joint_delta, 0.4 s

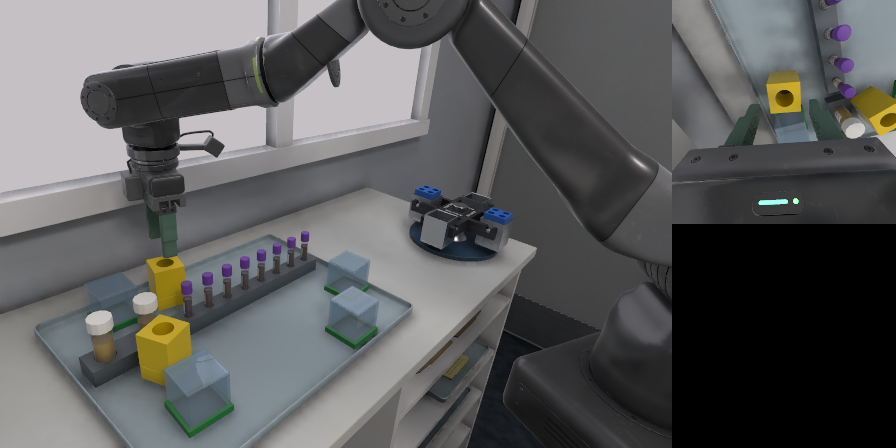R joints -55 64 41 0 76 -47, 519 535 937, 0 0 -100, -98 -21 0, 60. Torso joints 484. Base. Camera -130 561 1264, 81 -41 -42, -41 -91 8

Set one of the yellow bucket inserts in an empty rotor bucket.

R500503504500493500500 B500500500
